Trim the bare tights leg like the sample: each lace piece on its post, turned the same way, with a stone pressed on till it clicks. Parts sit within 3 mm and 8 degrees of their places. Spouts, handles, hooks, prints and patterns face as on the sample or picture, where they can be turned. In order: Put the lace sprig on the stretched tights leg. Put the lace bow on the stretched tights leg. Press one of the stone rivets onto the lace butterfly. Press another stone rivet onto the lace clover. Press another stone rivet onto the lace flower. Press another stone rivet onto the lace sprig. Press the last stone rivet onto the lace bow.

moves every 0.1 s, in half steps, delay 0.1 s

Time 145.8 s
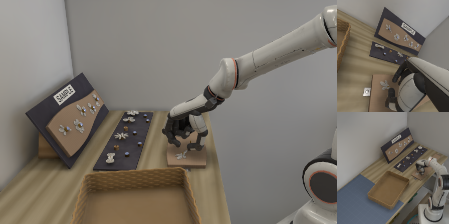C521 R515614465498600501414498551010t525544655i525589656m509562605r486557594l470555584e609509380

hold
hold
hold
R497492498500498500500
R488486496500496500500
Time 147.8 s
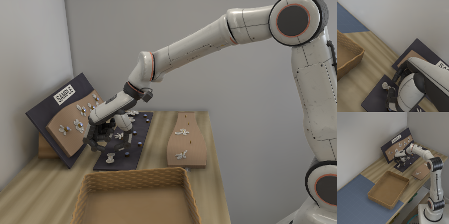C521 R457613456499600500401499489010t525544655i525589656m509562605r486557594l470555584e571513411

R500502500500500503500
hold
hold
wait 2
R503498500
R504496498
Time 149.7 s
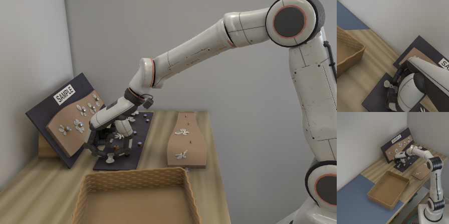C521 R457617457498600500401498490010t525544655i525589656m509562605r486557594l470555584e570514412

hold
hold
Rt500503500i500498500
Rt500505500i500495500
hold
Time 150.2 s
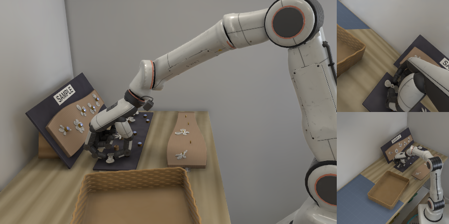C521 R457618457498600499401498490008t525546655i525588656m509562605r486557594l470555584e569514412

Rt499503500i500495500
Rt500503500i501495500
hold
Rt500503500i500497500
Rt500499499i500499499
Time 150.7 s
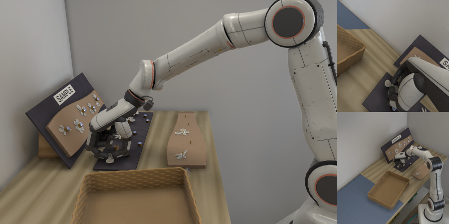C521 R457618457498600499401498490000t524550655i526581657m509562605r486557594l470555584e569514412

Rt500500499i500499499m500500498r500500498l500501498
R501498498t500501499i500497499m500500496r500500496l500501497
R501496498i500498500m500500496r500500496l501501497
R501494498m500500496r500501496l501501497
R500492500i500501500m500500504r500500504l500499503
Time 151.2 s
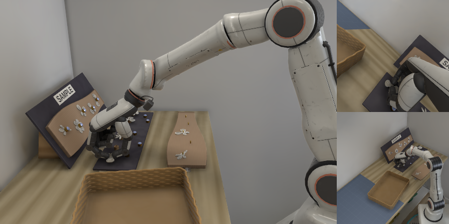C521 R457618456498600499401498490000t524551654i526579656m509562601r486557590l470556581e570514412

R501492498t500502500i500499500m500500503r500500503l500499502
R501490498m500500501r499500500l500500501
R501486498m500500496r500501496l501501497
R503482500i500501500m500500502r500500502l500500502
R503482500t500501500i500499500m500500501r500500501l500500501
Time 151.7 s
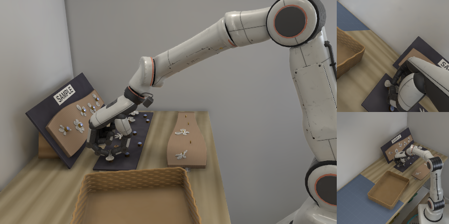C521 R457615456498600499401498490000t524553654i526578656m509562601r486558590l470556581e570514412

R500486500m500500499r500500499l500500499
Ri500499500
Rt500501500i500499500m500500497r500500497l501500497
Rl501500499
Rm499500500
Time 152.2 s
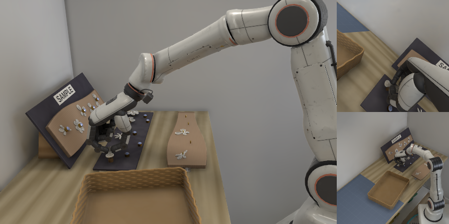C521 R457613457498600499401498490000t524553654i526578657m509562600r486558589l470556580e571513411

R501496498r500500501l500500501
R503492500m500500502r500500502l500500502
R504486501500502500500m500500502
R509482507500506500500m500500502r500500502
R512482514500512500500m500500502l501500501
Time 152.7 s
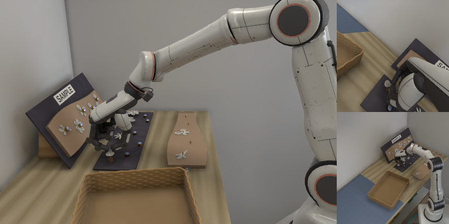C521 R458612457498600499400498491000t524554654i526578657m509561601r486557590l470556582e571513411

R518484522500518500500
R522488527500522500500
R527490537502526501500r500500501
R532494543502530501500m500501501l500500501
R537494547501534498500
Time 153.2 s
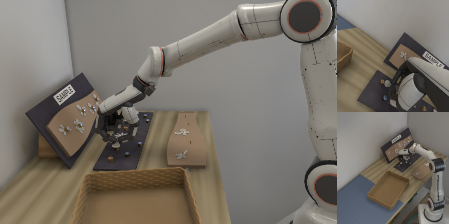C521 R463609465497600499401498511000t524554654i526578657m509561603r486557592l470556583e576511409

R539494548501536498500
R537494550503538500500
R537494550503538500500
R537494550501536498500
R539494551501536498500
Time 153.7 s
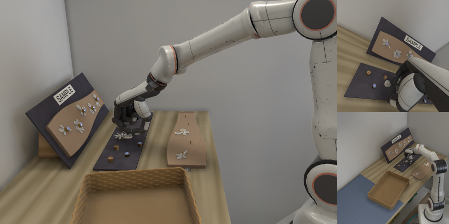C521 R473607479497600500410498544000t524554654i526578657m509562603r486557592l470556583e582510406

R537494550501536498500
R537494550504538498500
R537494550504538498500
R537494550502538497500
R536494551501538498500
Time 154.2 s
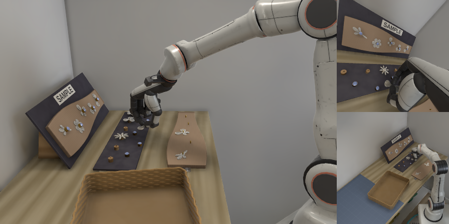C521 R483606492497600501431498572000t524554654i526578657m509562603r486557592l470556583e584509406

R536494551503536500500
R537494550502536497500
R537494550502538497500t500499500
R537494550502538497500
R537494550502538497500
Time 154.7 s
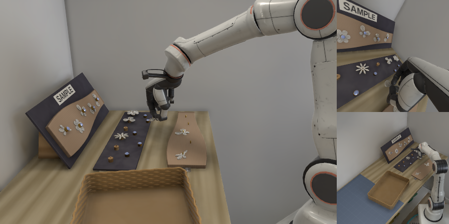C521 R493605506498600501459498591000t524553654i526578657m509562603r486557592l470556583e583510407

R537494550501538498500t500501500i500501500
R536494548501536498500
R537494550502538497500
R536494548502538497500
R535494550501536498500
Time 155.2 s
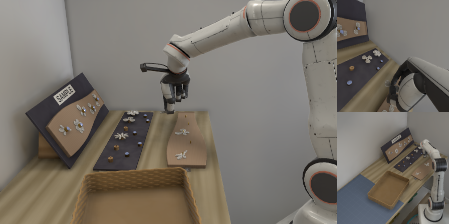C521 R503604520499600502494498600000t524554654i526579657m509562604r486557592l470556583e580511412

R536494551501536498500
R536496548501538498500
R536496548502538497500
R534494547502536497500
R534494547501536498500
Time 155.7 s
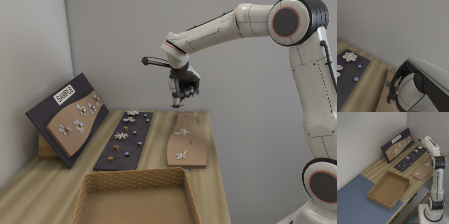C521 R513602534500600502528498596000t524554654i526579657m509562604r486557592l470556583e574515420

R532496540501532498500
R527496534501526498500
R520496526501520498500
R515498520501516498500
R510498513501512498500
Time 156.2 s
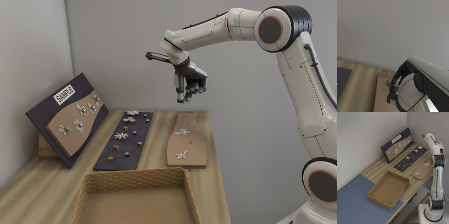C521 R520602543500600503551498586000t524554654i526579657m509562604r486557592l470556583e570520429

R507498508500508500500
hold
hold
hold
hold
hold
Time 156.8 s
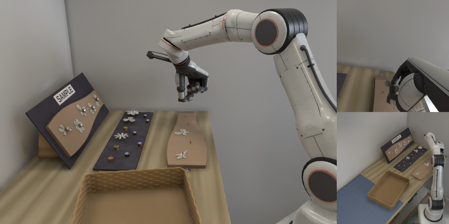C521 R522602545500600503555498583000t524554654i526579657m509562604r486557592l470556583e569521431

hold
R500498497
hold
R500498497
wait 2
R500502497
R500506497
R500514497
R500520497500502500500
R500530497
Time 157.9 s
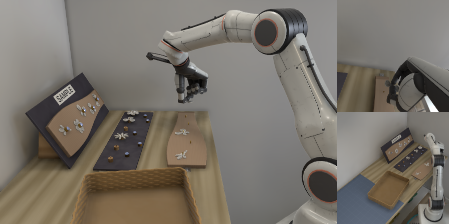C521 R521603545500600503555498583000t524554654i526579657m509562604r486557592l470556583e568521431

R500536497500502500500
R500538497500502500500
R500538497500504500500
R501534498
R501526498
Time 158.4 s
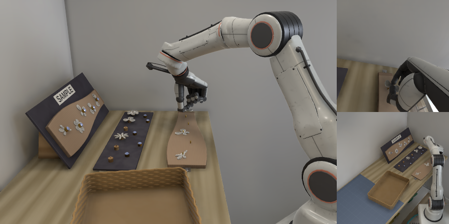C521 R521613545501600502557498582000t524554654i526579657m509562604r486557592l470556583e567523433

R501518498
R500514497
R500510497
R501506498i500499500
hold
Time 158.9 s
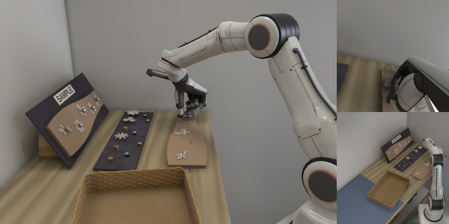C521 R521619544501600502558498582000t524554654i526579657m509562604r486557592l470556583e566524434

hold
hold
hold
hold
hold
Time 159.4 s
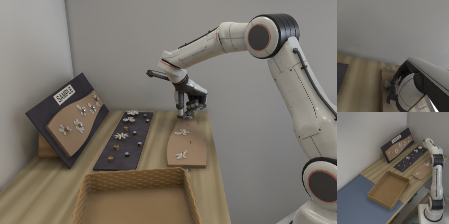C521 R521619545501600502558498582000t524553655i526578657m509562604r486557592l470556583e566524435

hold
hold
Rt500500499i500501500
Rt500496500i499505500m500500501r500500501l500499501
Rt500492501i499509500m500500502
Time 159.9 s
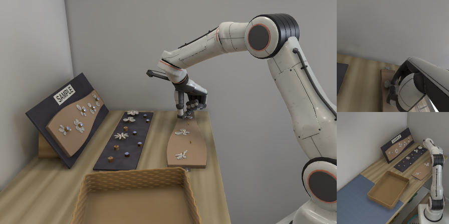C521 R521619545501600502558498582000t524553655i526579657m509562604r486557592l470556583e566524435

Rt500492500i498509500
Ri499506500
hold
hold
hold
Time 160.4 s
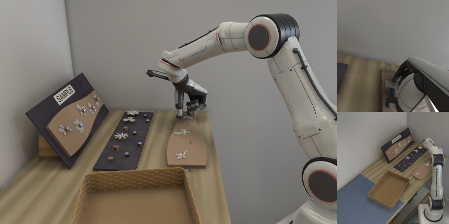C521 R521619545501600502558498582010t524544654i525589657m509562606r486557593l469555584e566524435

R501496498
R501494498
R500486497
R500480497
R498476496
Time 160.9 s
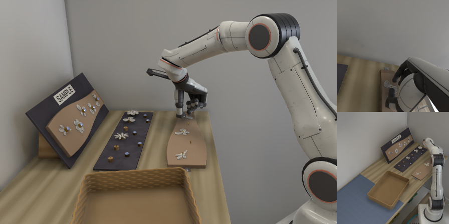C521 R521617545501600502558498582010t524544654i525589657m509562606r486557593l469555584e566524434

R498474496
R498478496
R500486497
R500492497
hold
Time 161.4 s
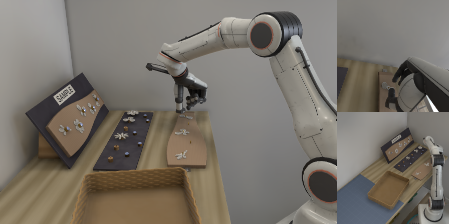C521 R521613544501600502558498582010t524544654i525589657m509562606r486557593l469555584e567523433

hold
hold
R496492499t500495500i499505499
R487486497501498498500t500490500i499510499
R469484494501492498500t499491500i499509500
R450488489500488500500
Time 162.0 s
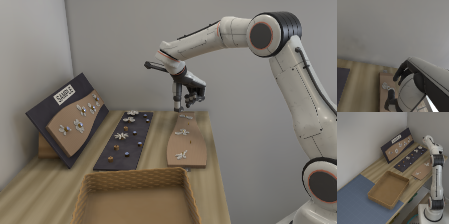C521 R519611544501600503556497582021t524537654i524596656m509562606r486557593l469555584e566523433

R427492486500482500500
R413496485500478500500
R403498485500478500500
R398498484500478503500
R398500484500476503500
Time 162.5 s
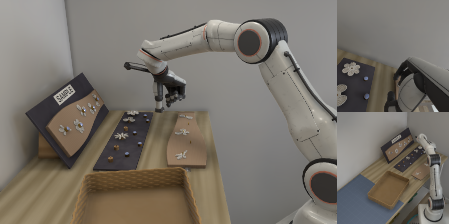C521 R497609541502600502541497591025t523534654i524599657m509562606r486557593l469555584e559527434

R400500485500474503500
R401500483500476503500
R407502486502478501500
R423508488502482501500
R442514490500486503500
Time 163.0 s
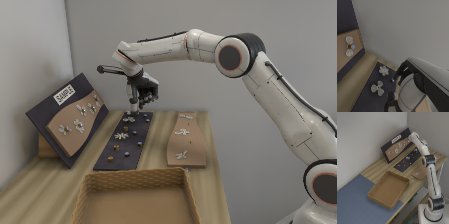C521 R470610537502600503520497598025t523534654i524599657m509562606r486557593l469555584e548536435

R467516494500492503500
R487514497500496503500
R497508500
R500500500
hold
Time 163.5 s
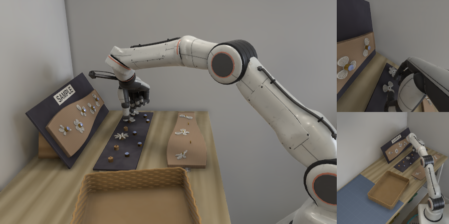C521 R463614536501600503515497599025t523534654i524599657m509562606r486557593l469555584e544540436

hold
R501502498
R503504500
R503508500
R502512501
R502516501
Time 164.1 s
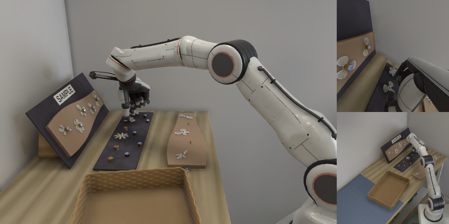C521 R464615536500600503515497599025t523534654i524599657m509562606r486557593l469555584e544540436

R503514500
R501508498
R501504498
hold
hold
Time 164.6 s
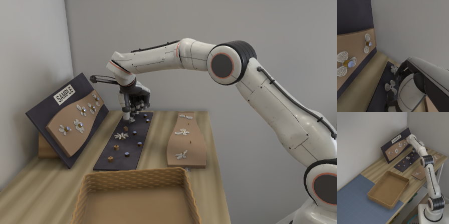C521 R464618536500600502515498599025t523534654i524599657m509562606r486557593l469555584e544540437

hold
Rt501506500i500495500
hold
Ri501495500
Rt500501499i500499499m499500499
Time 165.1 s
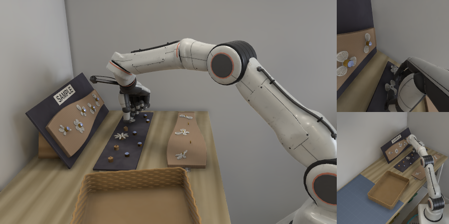C521 R464619536500600503515497599018t524539654i524595657m509562606r486557593l469555584e544540437

Rt500501499i500499499m500500496r500500497l501501497
Rt500501500i500499500m499500500r500500501l501500500
Rt500499500i500498500m500499500r499500500
Rt500499500i500497500m500500498r499500498l500500499
Rt501500500m500500496r500500496l500501497
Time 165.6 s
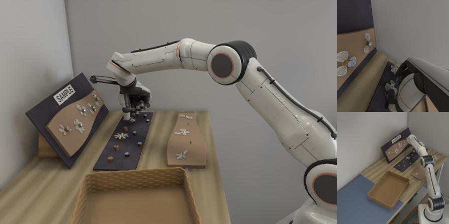C521 R464619536500600503515497599016t524540654i524593656m509561604r486557593l470555584e544540437

Rt500501500m500500496r500500496l501500496
R501496498t500502500m500500496r500501497l501501497
R501494498r500501497l500501498
R501490498m500500499r500501499
R501486498m500500501
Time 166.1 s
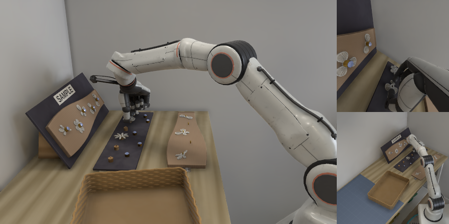C521 R464618536500600503515497599014t524542654i525591656m509562598r486558587l470557579e544540437

R501482498t500499500i500501500m500500502r500500502l501499501
R501480498m500500503l501499502
R500482500m500500503r500500502l501499502
R500488500r500500502l500500502
R501494498m500500502
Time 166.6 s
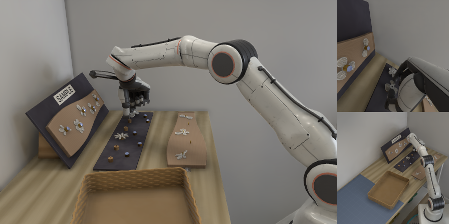C521 R464614537500600503515497599015t524541654i525592656m509562601r486558589l470556581e544540436

Rr500500502l500500502
Rm500500502
hold
hold
R501492498l501500499
R502486497499498502500t500501500m500500499r500500499
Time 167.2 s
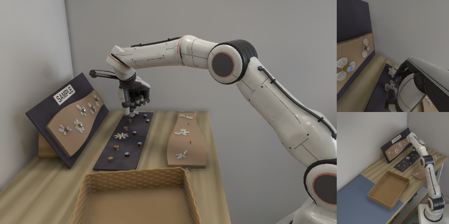C521 R464613536500600503515497599015t524541654i525592656m509561603r486558592l470556583e544540436

R508482496499494502500
R515484497500488500500i500499500m500500498
R521486496500484500500r500500499l500500499
R528490494500480500500
R535492494502474501500
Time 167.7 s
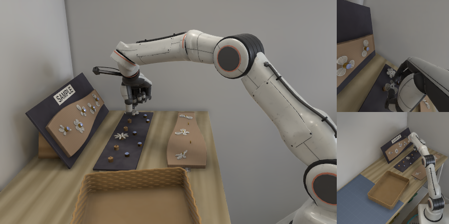C521 R466610536500600502507498600014t524541654i525591656m509561601r486558591l470556582e548535435

R539494492502470501500i500501500m500500501
R543496491500468500500r499500501l500500501
R546498490499464502500
R547498491499464502500m500500501
R547498491499464502500r500500501
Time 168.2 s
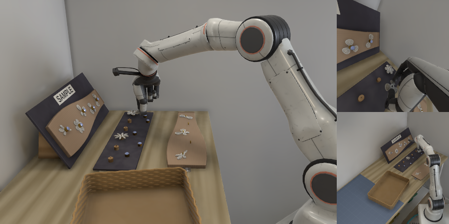C521 R476609534499600502478497597014t524542654i525592656m509561602r486557591l469556582e561524430

R546498490499464502500l501500501
R545498492499464502500t500499501m500501501
R545498492500464500500
R547498491500464500500
R547498491497464500500
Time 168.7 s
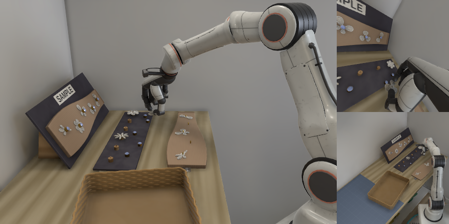C521 R489609532499600502446497584015t524541655i525592656m509562603r486557592l470556583e572518426

R546498490497464500500
R546498490497464500500
R546496490499464502500
R546500490497464500500
R544500489497464500500
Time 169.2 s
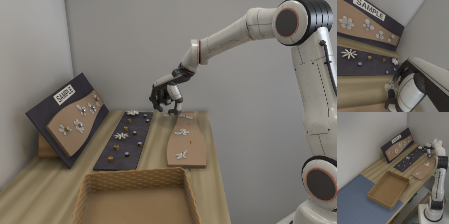C521 R501609530498600502421497561016t524541655i525592656m509562604r486557592l470556583e579516426

R543498491497462500500
R543498491497462500500
R543498491497464500500
R540500488497468500500
R535502492497472500500
